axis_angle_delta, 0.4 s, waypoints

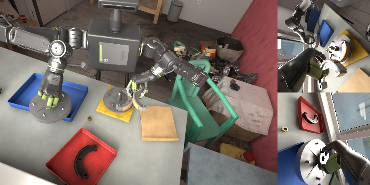R 425 -248 128, 7 -42 -90, 98 18 0, 34, tips 16 22 124, 24 70 125, 7 71 125, -10 43 56, -22 41 51. L 374 120 140, 49 -12 -87, 16 99 -5, 23, tips 16 -27 124, 24 -65 125, 6 -65 125, -10 -43 56, -22 -42 51. Base. Camera 853 12 733, -64 16 -76, 4 99 16

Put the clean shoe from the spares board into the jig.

right position: 0.0 -0.1 0.2; gripper: 1.9; thumb: 0.1 2.8 -0.9; index: -0.2 -1.4 -0.4; middle: -0.1 -1.5 -0.5; ring: 0.0 0.0 0.0; little: 0.0 0.0 0.0
left position: -6.1 -12.5 -0.8; rotation: 0.04 -0.01 -1.00 9.1; gripper: 0.8; thumb: 0.2 -2.8 -1.0; index: -0.2 1.3 -0.4; middle: -0.1 1.4 -0.5; ring: 0.0 0.0 0.0; little: 0.0 0.0 0.0
base: 0.0 0.0 0.0
